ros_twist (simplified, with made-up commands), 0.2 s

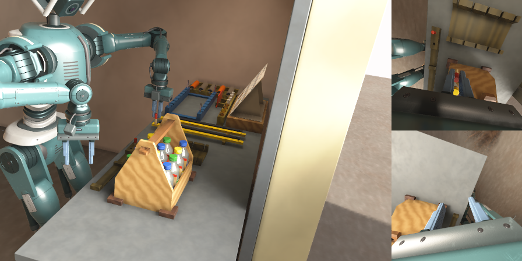R 306 -316 1005, 0 0 -100, -87 -49 0, 56. L 371 188 985, -1 0 -100, 100 0 -1, 12. Base. Camera 801 -1150 1539, -17 90 -40, 96 24 12

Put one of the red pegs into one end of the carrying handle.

right_twist: {linear: {x: 0.000, y: 0.000, z: 0.000}, angular: {x: 0.00, y: 0.00, z: 0.00}}
right_gripper: {position: 0.056}
left_twist: {linear: {x: 0.123, y: -0.049, z: 0.181}, angular: {x: 0.00, y: 0.00, z: 0.00}}
left_gripper: {position: 0.000}
cmd_vel: {linear: {x: 0.000, y: 0.000}, angular: {z: 0.00}}
